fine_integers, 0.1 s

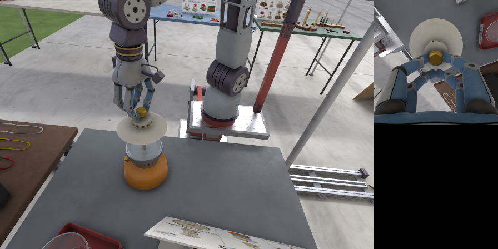R 604 -285 275, 0 0 -100, 90 -43 0, 21, tips 18 -18 147, 18 19 147, -18 6 143, -18 -6 143. Base. Camera 1047 -144 623, -75 0 -66, -6 99 8
60387,-28534,27550,-26522,-16785,11,2148,1819,-1839,14683,1842,1909,14655,-1842,608,14260,-1842,-600,14257,0,0,0

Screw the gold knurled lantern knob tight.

59786,-27897,27549,-30000,-9217,0,652,1823,-349,14079,1842,-31,13912,-1842,-56,13944,-1842,116,13939,3,11,-1
